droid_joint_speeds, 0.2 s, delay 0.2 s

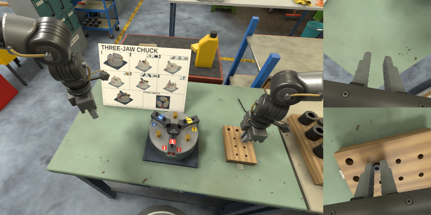R joints 95 49 -124 114 -61 -9 71, 436 -350 46, 0 0 -100, -99 15 0, 12. L joints 112 33 -123 115 -64 9 -75, 479 250 172, 0 0 -100, -90 -44 0, 22. Torso joints 838. Base. Camera 126 0 647, 62 0 -78, -1 -100 0

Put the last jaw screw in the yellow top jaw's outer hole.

[0.19, 0.02, -0.02, 0.12, -0.09, 0.10, 0.09, 1.00, 0.02, 0.01, 0.01, 0.01, -0.01, 0.01, 0.00, 0.80, -0.008, 0.000, 0.000, 0.00]
